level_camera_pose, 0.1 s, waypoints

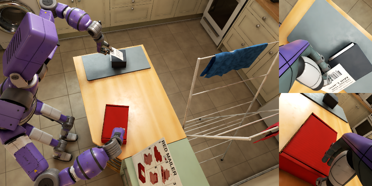R -7 1069 322, 11 99 1, 13 -2 99, 36, tips 15 21 124, 21 72 125, 4 73 126, -12 73 122. L -87 993 911, 79 61 8, 60 -80 6, 0, tips 15 -40 123, 23 -51 125, 6 -50 125, -10 -41 58. Base. Camera 1986, 10 86 51, 99 -11 0
R498767330511599501513498599036t500500500i500500500m500500500r500500500 L478748478579561508560420506000t500500500i500500500m500500500r500500500 B500500500

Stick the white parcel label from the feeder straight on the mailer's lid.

R498767330511599500513498599036i500501500 L484748454578562509561421507001t502485494i498508497m499507496r500499498
